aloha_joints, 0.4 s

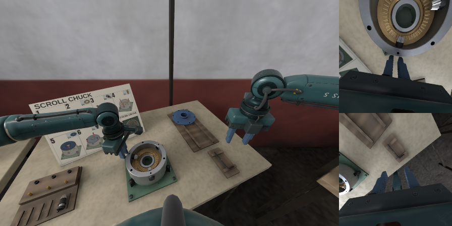R joints 116 57 -111 119 -77 85 -115, 391 -232 202, 0 0 -100, -10 -100 0, 46. L joints 85 53 -94 118 83 -84 -32, 396 202 95, 0 0 -100, -99 13 0, 13. Torso joints 431. Base. Camera 116 2 523, 80 2 -60, 2 -100 0
[1.476, 0.921, -1.637, 2.052, 1.449, -1.472, -0.559, 0.12, 2.030, 0.988, -1.929, 2.075, -1.344, 1.483, -2.013, 0.42, 0.431, 0.000, 0.000, 0.000]

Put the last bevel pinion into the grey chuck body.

[1.498, 1.012, -1.603, 2.129, 1.483, -1.513, -0.383, 0.18, 2.030, 0.988, -1.929, 2.076, -1.344, 1.483, -2.012, 0.42, 0.431, 0.000, 0.000, 0.000]
